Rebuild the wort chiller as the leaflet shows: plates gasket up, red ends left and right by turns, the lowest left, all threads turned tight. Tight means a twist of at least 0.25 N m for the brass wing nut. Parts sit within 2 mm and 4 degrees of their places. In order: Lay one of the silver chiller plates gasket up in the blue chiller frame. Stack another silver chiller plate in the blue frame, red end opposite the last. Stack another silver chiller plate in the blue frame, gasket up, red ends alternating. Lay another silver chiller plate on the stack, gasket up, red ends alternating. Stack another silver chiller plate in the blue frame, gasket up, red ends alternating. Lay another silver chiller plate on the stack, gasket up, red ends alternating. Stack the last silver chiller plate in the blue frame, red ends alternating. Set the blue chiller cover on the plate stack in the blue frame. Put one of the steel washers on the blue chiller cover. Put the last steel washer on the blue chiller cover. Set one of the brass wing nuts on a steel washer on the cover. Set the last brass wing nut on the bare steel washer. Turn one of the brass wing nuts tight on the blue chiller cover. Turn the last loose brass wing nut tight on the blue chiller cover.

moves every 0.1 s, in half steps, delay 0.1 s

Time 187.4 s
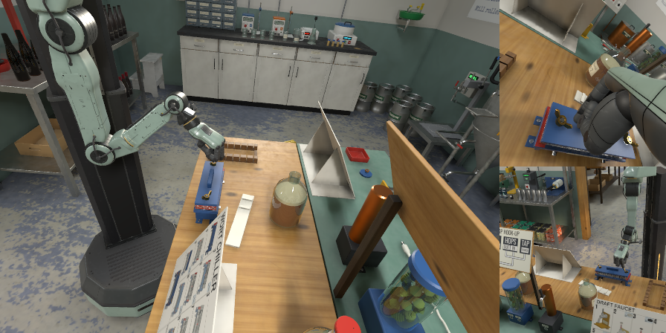C538 R477654454509600500596491472000t527552597i524553647m508552589r487548580e371648447

R508478497500500467500i499504502
R511476498499500465500i499503501
R512472500499500465500
R514466500499500465500
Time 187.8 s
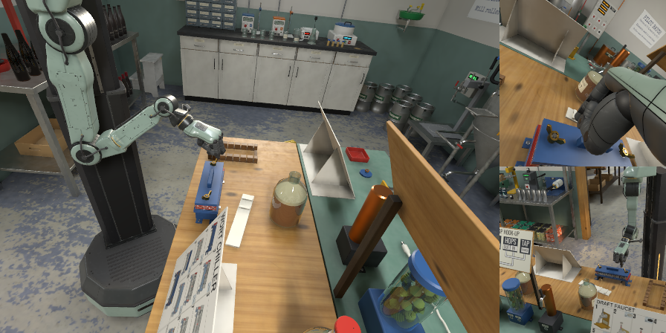C538 R480649454530595499592471472000t527552597i523557649m508552589r487548580e362647445

R517460501499500465500
R515458502499500468500
R511466503500500477500
R508478502500498486500
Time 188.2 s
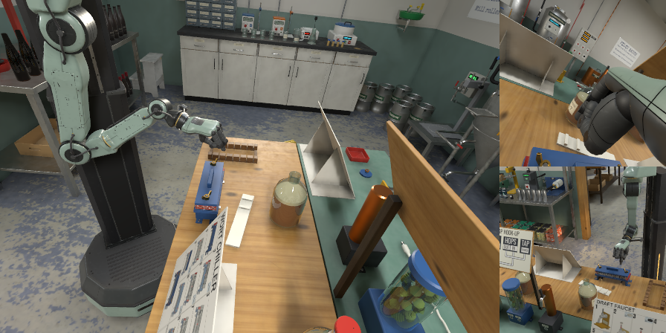C538 R484639454553584499581448473000t527553597i523558649m508552589r487548580e353646443

R506488501500500493500
R501496502501500497500
R500500500
hold
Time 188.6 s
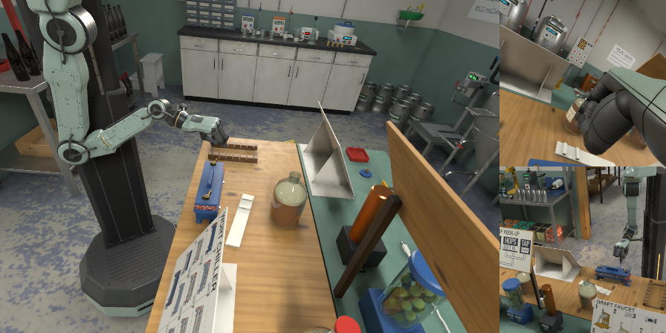C538 R485638454556583499580446473000t527553597i523558649m508552589r487548580e352645443

hold
Rt500501509i499510503m500500505r500500501
Rt498492533i497531505m499503524r500498515
Rt495465550i499550503m498528549r498513545
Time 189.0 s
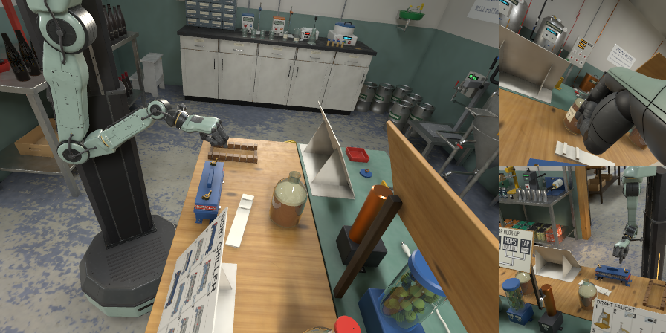C538 R485638454556583499580446473000t527553603i522564651m508552593r487548581e352645443

Rt493438539i503553498m498564552r497547561
Rt495445517i505535496m499560532r497574546
Rt498470500i504518496m500538509r499563518
Rt499489497i503506498m500519499r501529502
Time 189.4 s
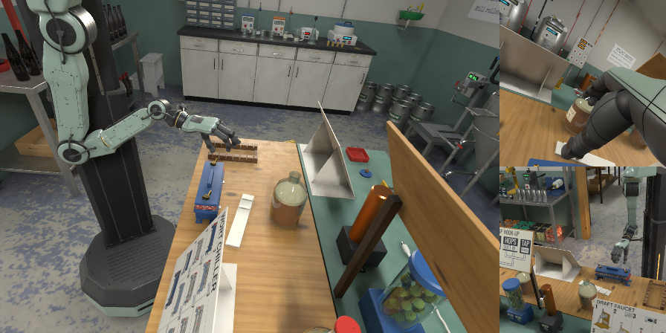C538 R485638454556583499580446473109t520491649i525623650m505616650r483615648e352645443

Rm500510499r500511498
Rm500506500
Rt500499500
hold
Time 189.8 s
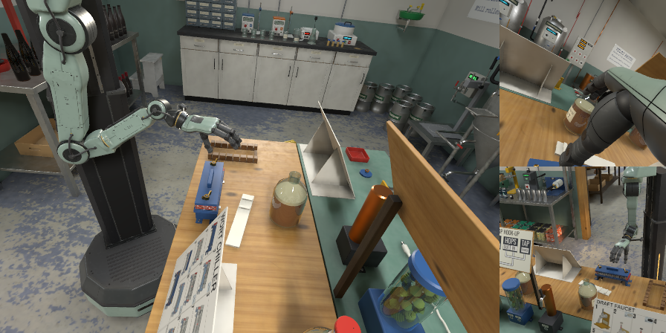C538 R485638454556583499580446473115t519487647i527625649m505626650r483626646e352645443

Rr500501500
hold
hold
hold
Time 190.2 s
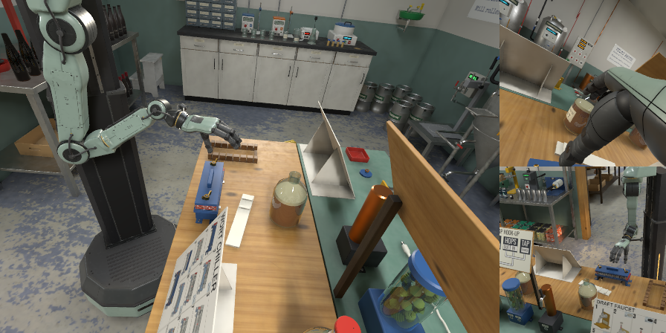C538 R485638454556583499580446473115t519487647i527625649m505626650r483627646e352645443

hold
hold
hold
hold
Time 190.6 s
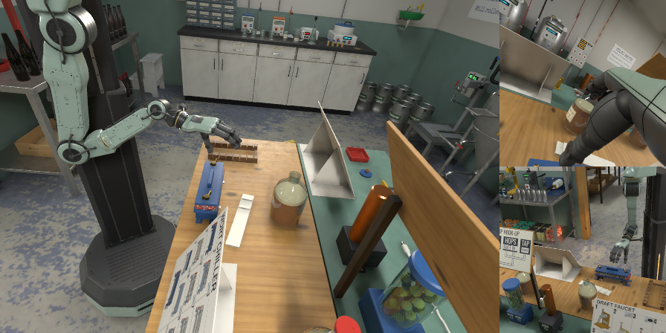C538 R485638454556583499580446473115t519487647i527625649m505626650r483627646e352645443

done
